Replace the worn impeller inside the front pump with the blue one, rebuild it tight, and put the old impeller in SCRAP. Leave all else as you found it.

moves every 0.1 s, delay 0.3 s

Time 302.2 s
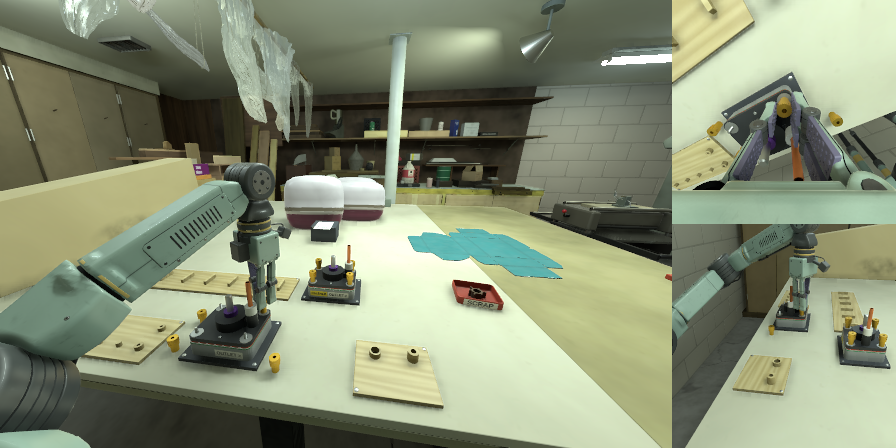C516 R457574352500600500578500437018e420554280

R499499500500499500510
R499499500500498500505
R500499500500494500500
R501500501500477500500
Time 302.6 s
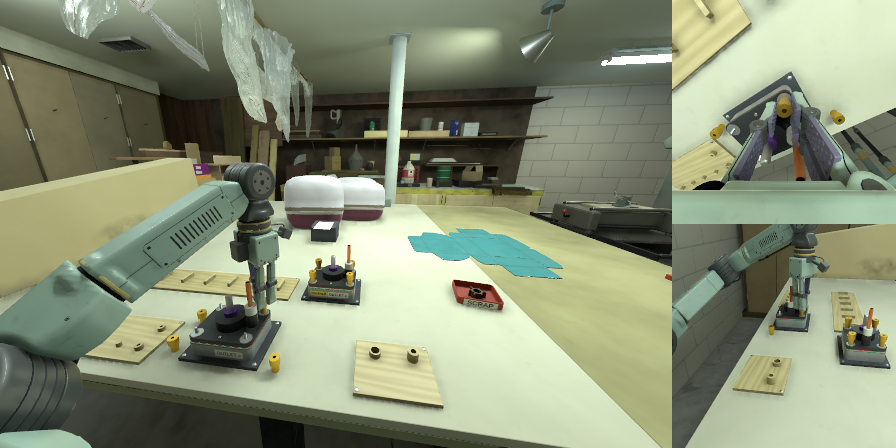C516 R457574352500600500576500435018e420555281

R501501501500459500500
R500500500500451500500
R500500499500450500500
R500500500500449500500
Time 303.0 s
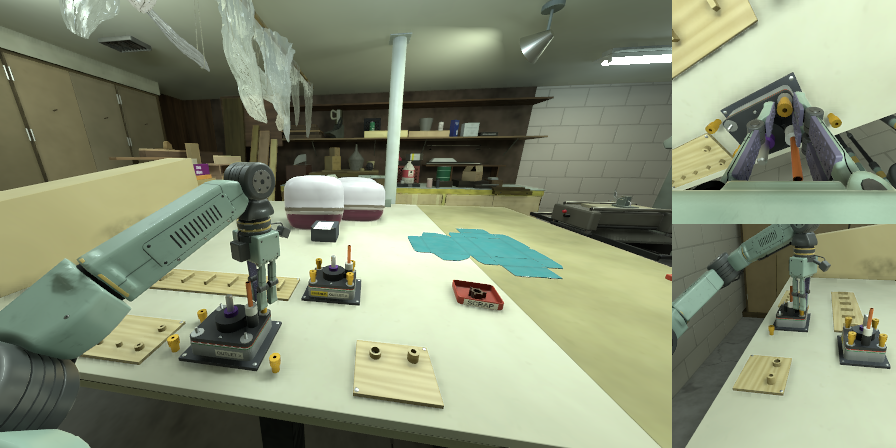C516 R457574352500600500585500448023e420553280

R500500500500449500500
R500500500500450500500e502494495
R500500500500449500500e499503500
R500500500500450500500e500501501
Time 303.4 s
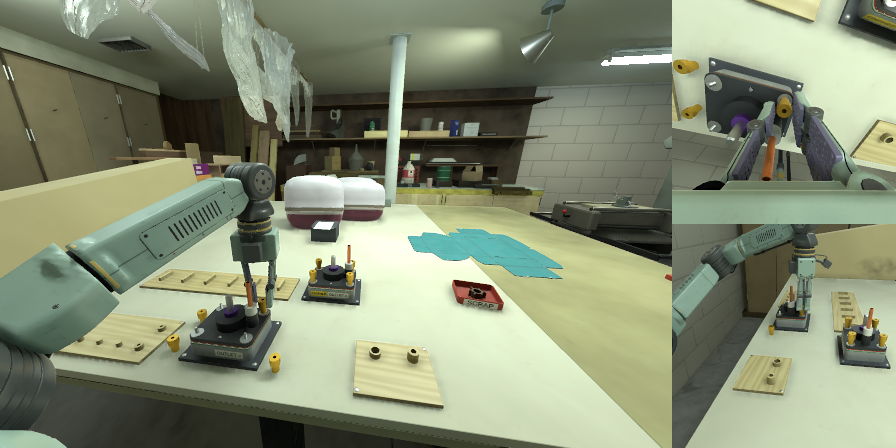C516 R457574352500600500598501521023e422546276

R500500500500450500500e500500499
R500499500501449500500e500498498
R500500500500451500500e500500499
R500500500500450500500e501498499
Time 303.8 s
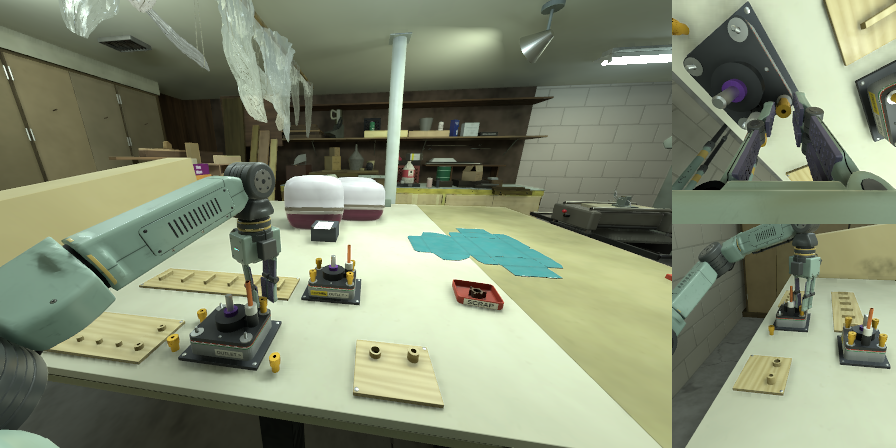C516 R457574352500600499556501583023e423544275

R500500500500450500500e502495497
R500500500500449500500e501497499
R500500500500453500491
R500500500500469500500
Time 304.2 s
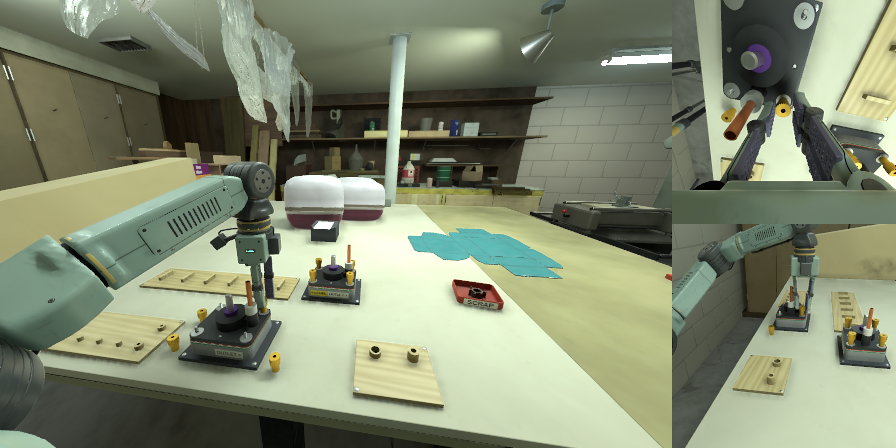C516 R457574352500600500483500599023e423544274

R500499498500490500500
R500499500500518500500e496509505
R499499500500541500500
R499499500500550500500
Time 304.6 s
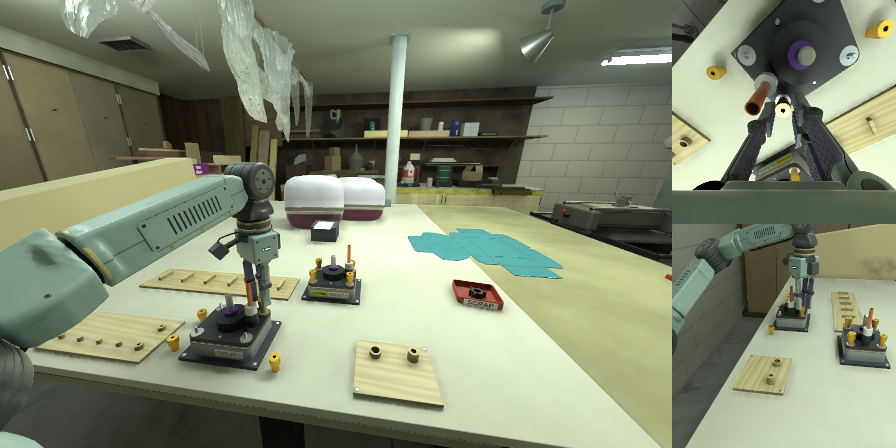C516 R457574352500600500427500569020e424541272

R499499500500551500494
R499499500500552500500
R499499500500551500500
R499499500500551500500
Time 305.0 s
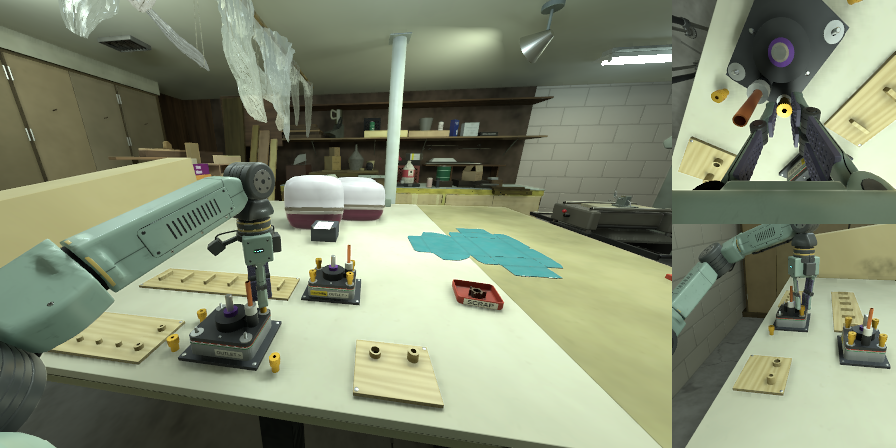C516 R457574351500600500467500594018e422546275

R499499500500550500500
R499500500500550500500e499505503
R499500500500551500500e500499499
R499500500500550500500e500499499
